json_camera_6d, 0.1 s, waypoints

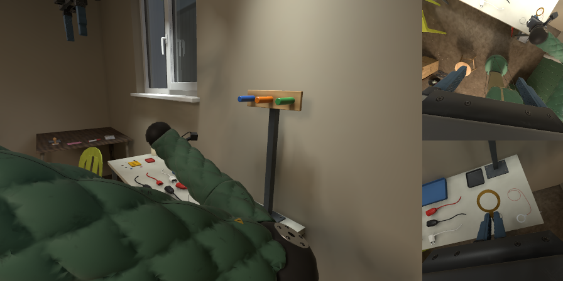R -58 129 824, 49 69 54, 56 22 -80, 8. L -411 -324 697, 0 97 23, 72 16 -68, 110. Camera 570, 0 -97 -23
{"right": {"position": [-0.058, 0.129, 0.824], "rotation": [0.668, -0.689, 0.281, 0.563, 0.222, -0.796], "gripper": 0.008}, "left": {"position": [-0.411, -0.324, 0.697], "rotation": [0.698, -0.161, 0.698, 0.716, 0.163, -0.679], "gripper": 0.110}}

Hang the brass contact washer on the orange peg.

{"right": {"position": [-0.011, 0.050, 0.819], "rotation": [0.514, -0.853, 0.092, 0.561, 0.252, -0.788], "gripper": 0.000}, "left": {"position": [-0.411, -0.324, 0.697], "rotation": [0.698, -0.163, 0.698, 0.716, 0.164, -0.678], "gripper": 0.110}}
